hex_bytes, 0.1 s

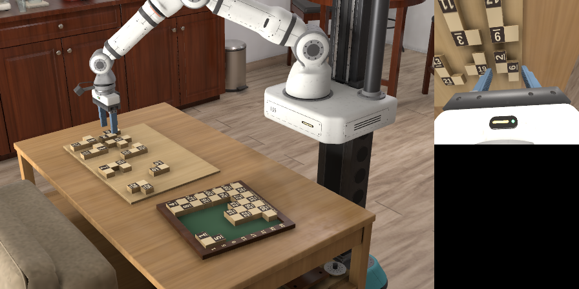R -373 785 1802, 1 100 -1, -60 1 80, 64. Base. Camera 835, -1 43 90, 100 2 0

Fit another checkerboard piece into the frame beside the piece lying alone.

7FC7FF7FF80080080069F800800800
